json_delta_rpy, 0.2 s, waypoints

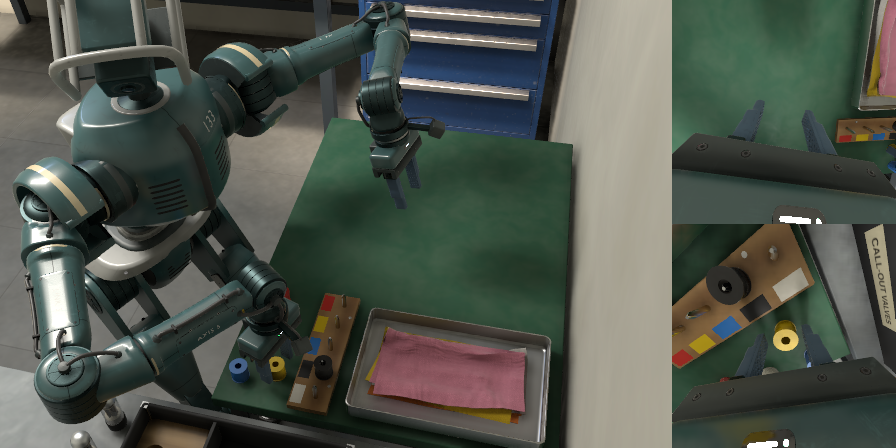R 391 -112 29, 0 0 -100, 10 -100 0, 49. L 402 269 153, 26 4 -96, 18 -98 1, 54. Base. Camera 967 -572 1076, -47 53 -70, 78 62 -6

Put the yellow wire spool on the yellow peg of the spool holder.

{"right": {"position": {"x": 0.0, "y": 0.0, "z": -9.0}}, "base": {"forward": -0.1, "left": 0.2, "turn_left": 0.0}}
